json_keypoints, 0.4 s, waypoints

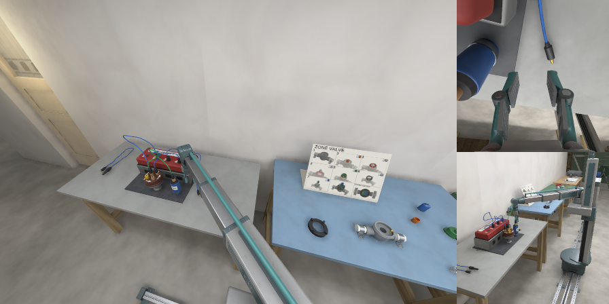R 623 598 131, -10 -3 -99, 28 -96 0, 40. Base. Camera 38 191 901, 76 19 -63, 25 -97 0
{"arm": {"points": [634.1, 602.0, 250.1, 614.0, 626.9, 130.6, 631.0, 569.2, 130.8]}, "base": [0.0, 0.0, 0.000]}

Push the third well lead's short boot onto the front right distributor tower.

{"arm": {"points": [691.5, 581.9, 198.6, 644.3, 597.3, 85.3, 663.7, 540.5, 85.4]}, "base": [0.0, 0.1, 0.000]}
